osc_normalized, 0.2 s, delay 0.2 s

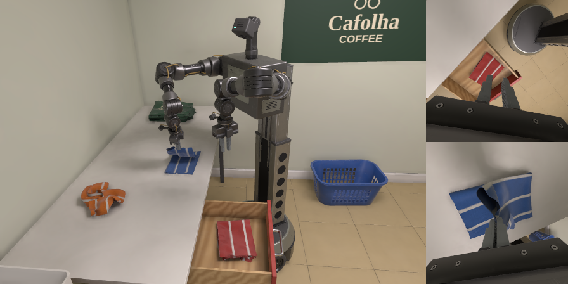R 458 -122 926, -17 -24 -96, -56 -78 29, 2. L 361 262 1071, 0 0 -100, -100 0 0, 20. Base. Camera 932 1306 1723, -39 -80 -46, -89 46 -4

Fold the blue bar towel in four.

[0.058, 0.079, -0.122, -0.028, 0.018, 0.000, 1.00, 0.000, 0.000, 0.000, 0.000, 0.000, 0.000, 0.64, 0.000, 0.000, 0.000]
